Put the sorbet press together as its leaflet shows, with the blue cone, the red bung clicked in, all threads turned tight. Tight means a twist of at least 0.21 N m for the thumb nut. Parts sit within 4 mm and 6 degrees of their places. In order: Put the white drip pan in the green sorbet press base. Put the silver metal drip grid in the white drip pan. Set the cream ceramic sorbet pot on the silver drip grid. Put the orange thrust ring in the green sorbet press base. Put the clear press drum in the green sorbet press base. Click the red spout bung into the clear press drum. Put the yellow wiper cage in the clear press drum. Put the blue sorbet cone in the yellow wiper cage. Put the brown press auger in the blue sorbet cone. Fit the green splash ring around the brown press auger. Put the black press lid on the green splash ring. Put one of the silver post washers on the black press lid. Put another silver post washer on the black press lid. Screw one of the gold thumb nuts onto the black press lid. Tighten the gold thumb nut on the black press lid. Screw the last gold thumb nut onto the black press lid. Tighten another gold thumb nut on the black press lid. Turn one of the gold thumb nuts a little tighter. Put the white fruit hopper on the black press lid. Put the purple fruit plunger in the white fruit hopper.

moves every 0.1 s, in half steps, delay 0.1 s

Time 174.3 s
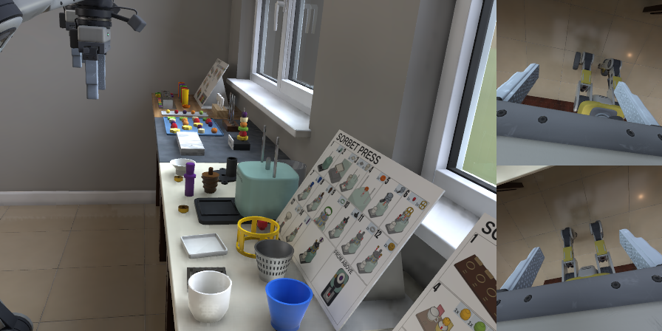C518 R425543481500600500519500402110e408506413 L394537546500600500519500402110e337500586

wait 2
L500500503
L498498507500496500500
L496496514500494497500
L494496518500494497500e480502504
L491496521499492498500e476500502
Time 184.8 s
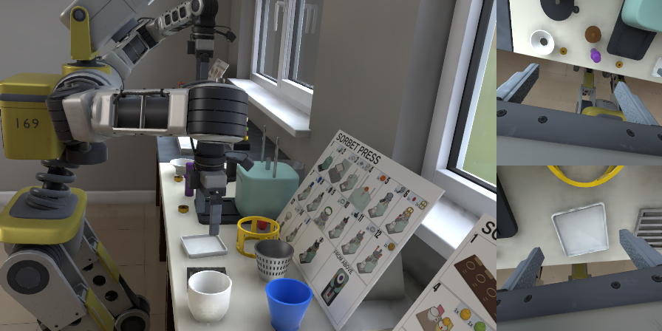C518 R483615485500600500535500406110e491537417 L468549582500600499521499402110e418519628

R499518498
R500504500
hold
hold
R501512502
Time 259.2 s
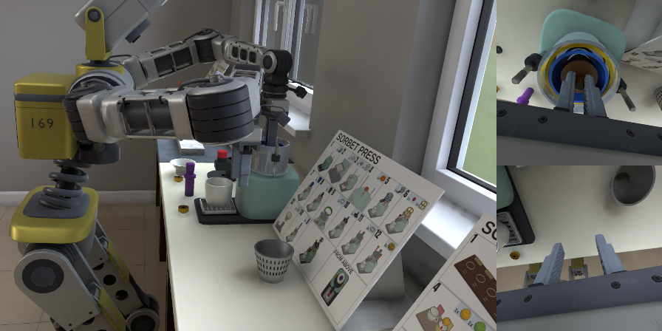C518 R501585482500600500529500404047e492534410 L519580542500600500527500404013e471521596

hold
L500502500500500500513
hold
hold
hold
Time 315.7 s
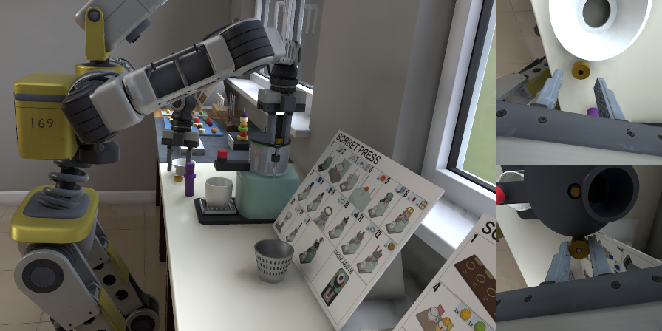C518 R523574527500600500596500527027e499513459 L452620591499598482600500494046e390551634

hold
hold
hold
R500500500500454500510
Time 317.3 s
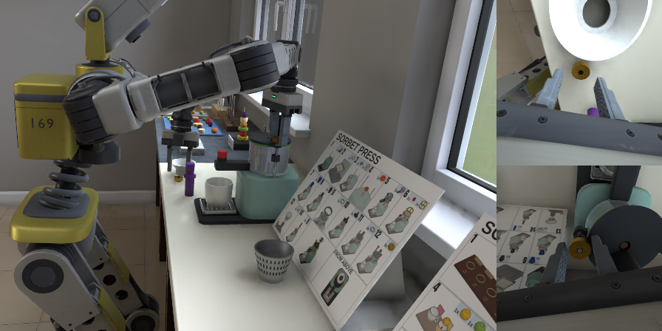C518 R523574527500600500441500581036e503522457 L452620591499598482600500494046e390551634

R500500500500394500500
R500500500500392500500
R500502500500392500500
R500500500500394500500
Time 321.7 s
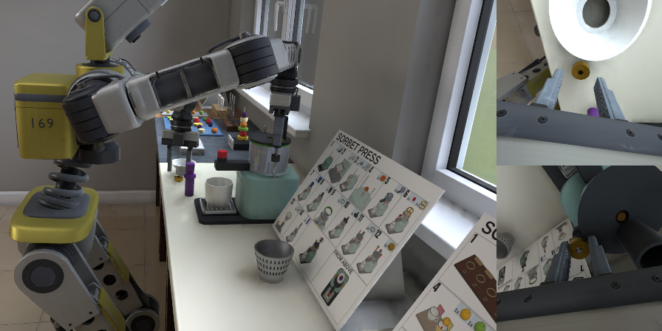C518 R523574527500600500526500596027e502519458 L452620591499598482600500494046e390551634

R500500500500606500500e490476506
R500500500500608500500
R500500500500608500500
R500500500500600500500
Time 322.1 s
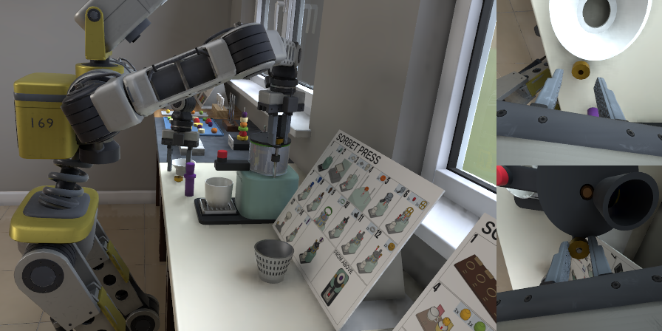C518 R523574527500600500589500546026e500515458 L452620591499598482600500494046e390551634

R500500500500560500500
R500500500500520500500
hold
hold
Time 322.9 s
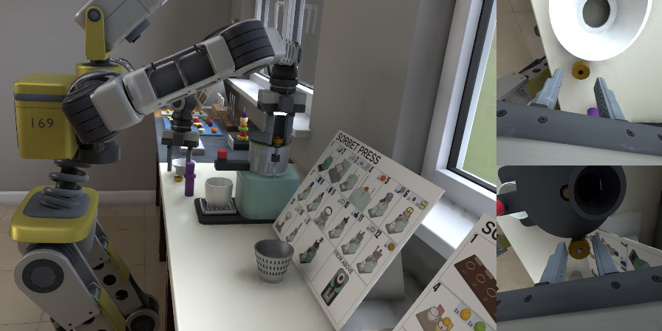C518 R523574527500600500594500534035e500514459 L452620591499598482600500494046e390551634

R500500500500394500500
R500500500500392500500
R500500500500392500500
R502500499500394500500
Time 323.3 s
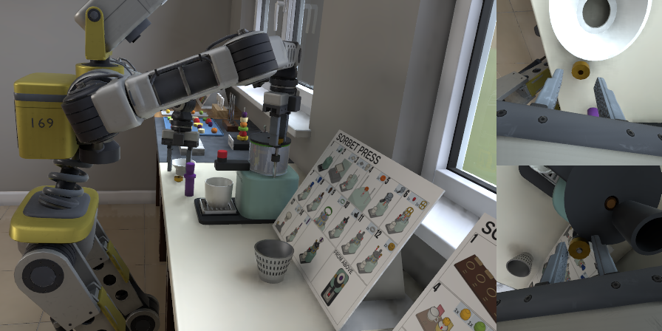C518 R523574527500600500539500592035e502519458 L452620591499598482600500494046e390551634

R500500500500394500500
R500500500500392500500
R500500500500392500500e503508500
R500502500500394500500
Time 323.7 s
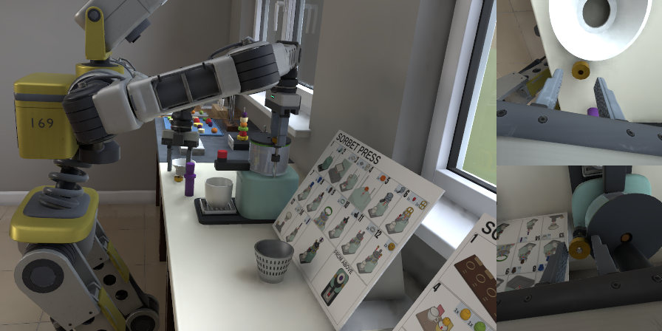C518 R523574527500600500459500591035e503523458 L452620591499598482600500494046e390551634

R500500500500394500500
R500500500500392500500
R500500500500392500500
R500500500500394500500
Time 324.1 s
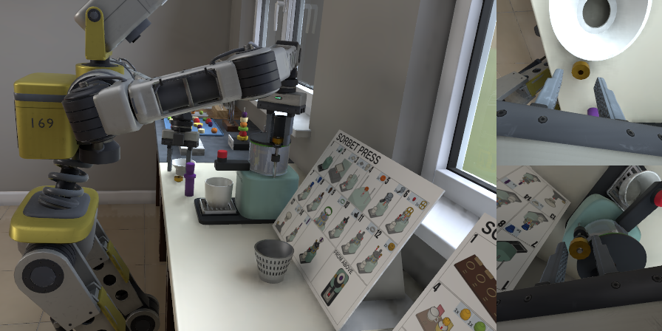C518 R523574527500600500405500532035e504525457 L452620591499598482600500494046e390551634

R500500500500394500500
R500502500500394500500
R498500501500392500500
R500500500498392501500
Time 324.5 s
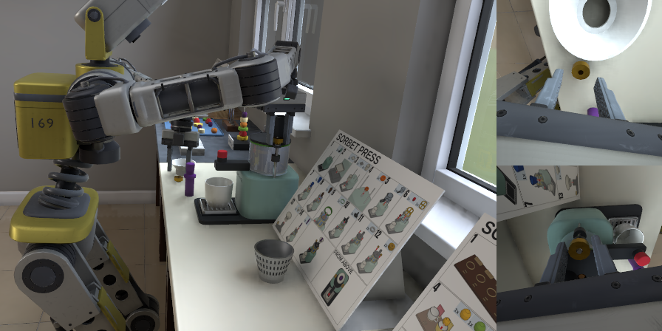C518 R523574527500600500412500453035e505528457 L452620591499598482600500494046e390551634

R500500500498394501500
R500500500500394500500
R500500500500392500500e500502500
R500500500500392500500
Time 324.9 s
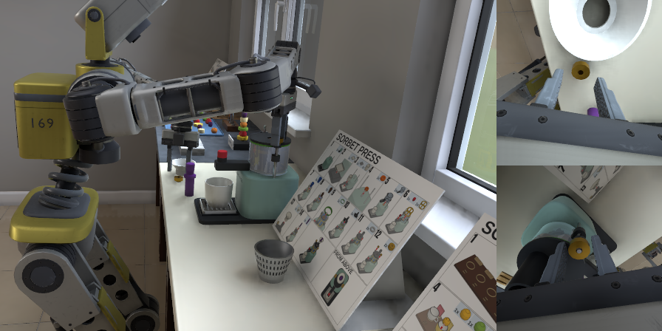C518 R523574527500600500475500403035e505531458 L452620591499598482600500494046e390551634

R500500500500394500500
R500500500498394501500
R500500500498392501500
R500500500500400500500
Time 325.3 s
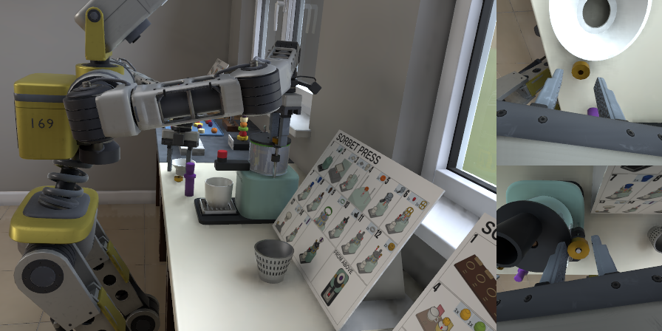C518 R523574527500600500554500416035e506532458 L452620591499598482600500494046e390551634

R500500500500438500500
hold
hold
hold
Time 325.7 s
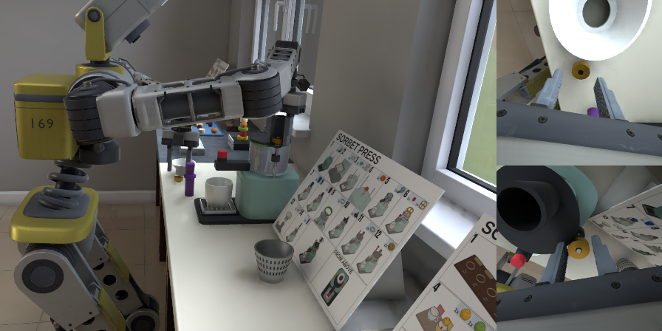C518 R523574527500600500587500450035e506533458 L452620591499598482600500494046e390551634

R500500500500546500488
R500500500500592500500
R500500500500606500500
R500500500500606500495
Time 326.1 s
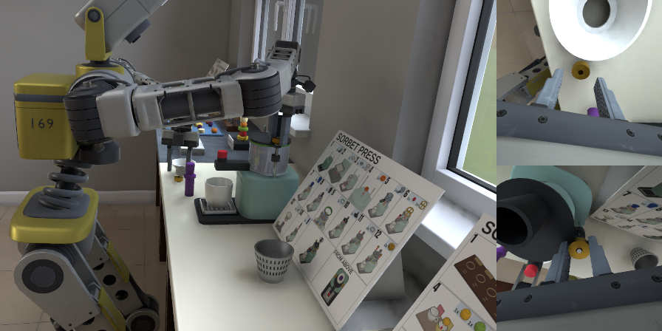C518 R523574527500600500565500424027e506533458 L452620591499598482600500494046e390551634

R500500500500608500500e497486497
R502500499500608500500
R502500499499606498500
R502500499499608498500
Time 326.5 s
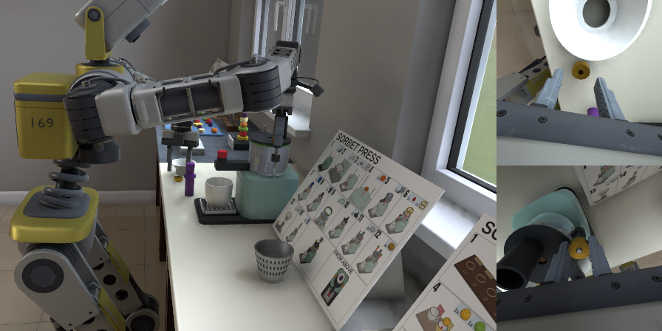C518 R523574527499600500489500401027e505530458 L452620591499598482600500494046e390551634

R500500500499608498500
R500500500499606498500
R502500499500606500500
R502500499500608500500
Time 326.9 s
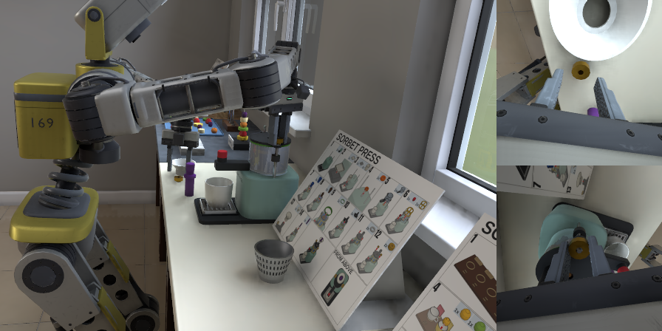C518 R523574527500600500420499441027e505529458 L452620591499598482600500494046e390551634

R502500499499608498500e494482500
R502500499499608498500
R500500500499608498500
R500500500499606498500
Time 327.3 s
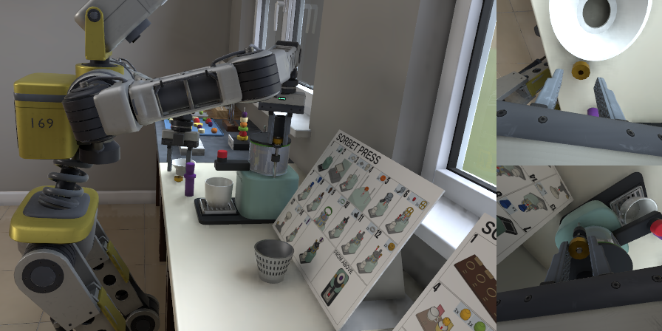C518 R523574527499600500402500519027e504526458 L452620591499598482600500494046e390551634

R500500500499606498500
R502500499499608498500
R500500497499608498500
R500500500499608498500
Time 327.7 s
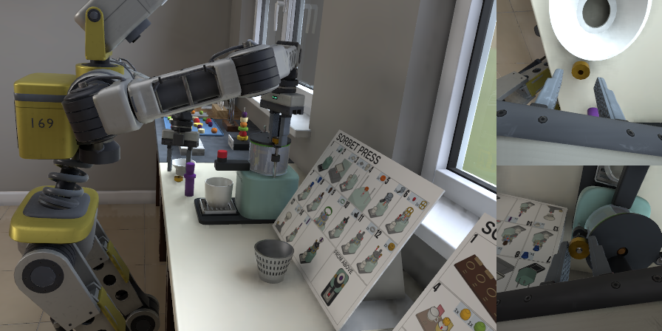C518 R523574527499600500439500579027e503523458 L452620591499598482600500494046e390551634

R500500500499606498500
R500500500499606498500e491478502
R500500500500608500500
R500500500500608500500
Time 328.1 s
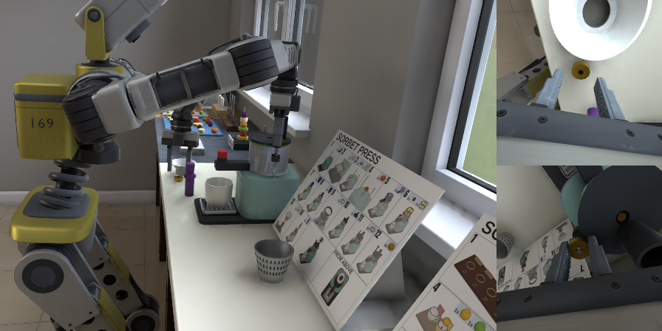C518 R523574527500600500516500599027e502520458 L452620591499598482600500494046e390551634

R500500500500606500500
R500500500500606500500
R500502500500608500500
R500502500500600500500
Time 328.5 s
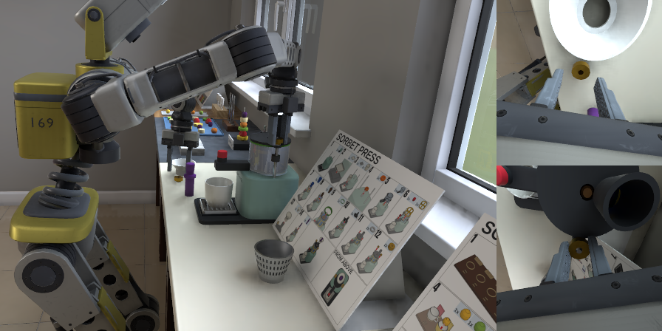C518 R523574527500600500588500547027e500516458 L452620591499598482600500494046e390551634

R500500500500562500500
hold
hold
hold
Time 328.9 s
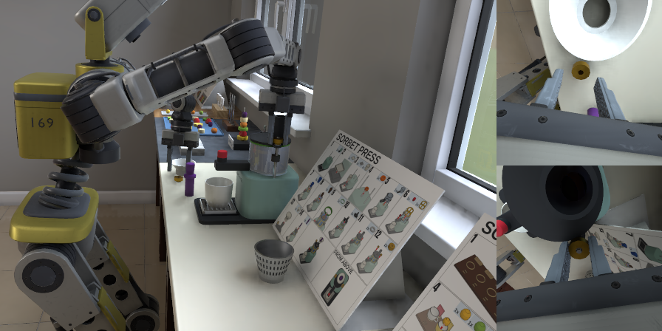C518 R523574527500600500600500500027e499514459 L452620591499598482600500494046e390551634

R500500500500500500514
hold
hold
hold
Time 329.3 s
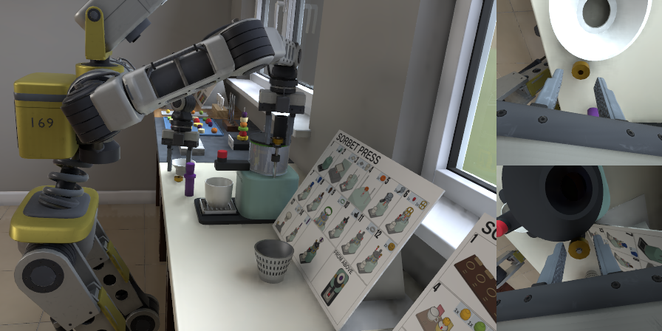C518 R523574527500600500600500500041e499514459 L452620591499598482600500494046e390551634

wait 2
L500514500
L500528500500502500500
L503534500
L502530499502502499500
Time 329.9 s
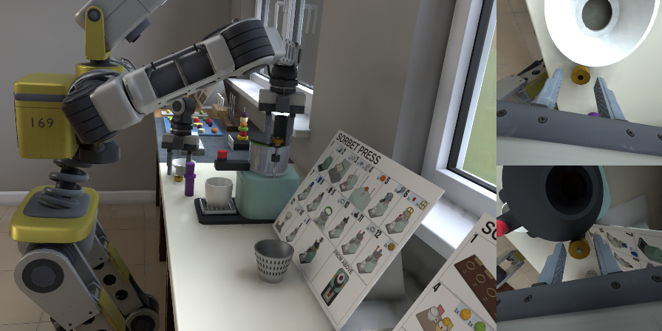C518 R523574527500600500600500500041e499514459 L452624591499598482600500493046e392551634

L500518500
L500506500
hold
hold
L500500500500500500473
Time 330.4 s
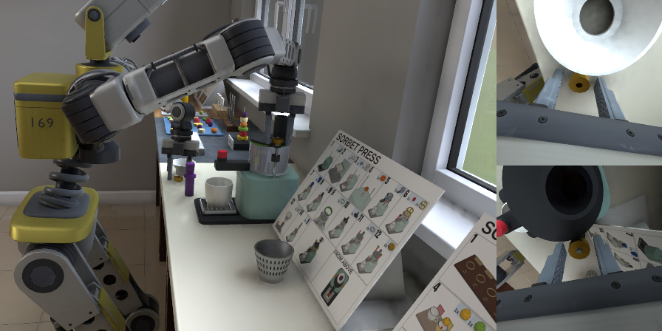C518 R523574527500600500600500500041e499514459 L452627591499599483600500493046e394550635

hold
hold
hold
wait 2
R500484500 L502482499498500501490
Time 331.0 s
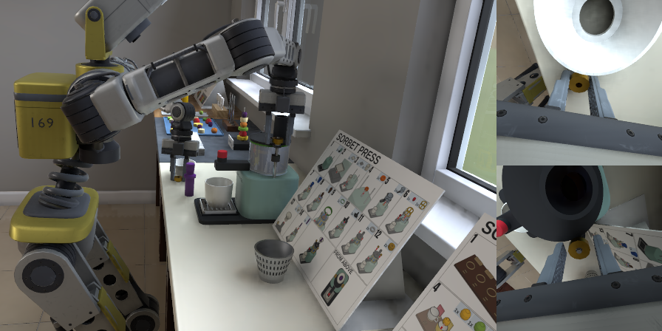C518 R523574527500600500600500500041e499514459 L453627591499599483600500493027e394550635

R500468497500496500506 L506462498
R498460491500470500500 L529442494500498500500
R497464484500442500500 L552428488500496500500
R498478478500424500500 L565420484500494500500
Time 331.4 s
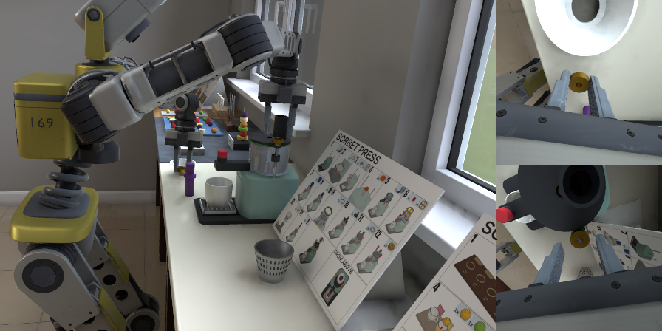C518 R523567525500600500599500516047e498512458 L457618590499598482600500494027e395550635

R495494475498416501500 L570418483500494500500
R495500475500412500500e504508476 L570418481500494500500
R495500475500412500500 L570420481500494500500
R497500474500412500500 L571420482500494500500
